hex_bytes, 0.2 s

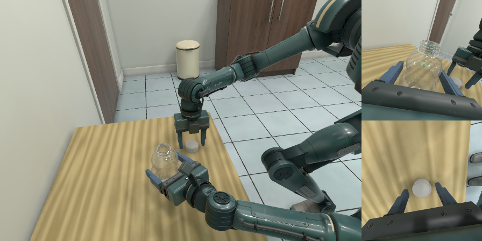R 18 517 579, 0 100 -1, 99 0 17, 68. L -64 455 422, -62 14 77, 78 -1 63, 90. Camera 1044, -2 58 81, 100 4 0

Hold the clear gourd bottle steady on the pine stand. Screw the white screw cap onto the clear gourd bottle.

7FF7FF83E7FC7FE7FC6B480380482480080080037C
